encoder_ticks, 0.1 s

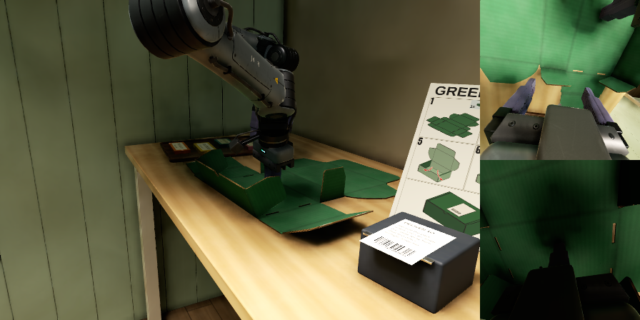R joints 15 4 -38 60 -29 -55 58, 435 -16 17, 12 18 -98, 10 -98 -17, 0. L joints 36 1 -12 39 -59 -78 -19, 520 146 106, -17 -1 -98, -98 -8 17, 94. Torso joints 631. Base. Camera 11 -723 322, 41 87 -28, 90 -43 0
2224,2088,1615,2732,1724,1427,2708,0,2461,2060,1913,2486,1373,1155,1830,94,631,0,0,2048

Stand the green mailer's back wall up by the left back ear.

2224,2087,1608,2720,1733,1439,2704,0,2461,2062,1914,2486,1372,1155,1830,94,630,0,0,2048
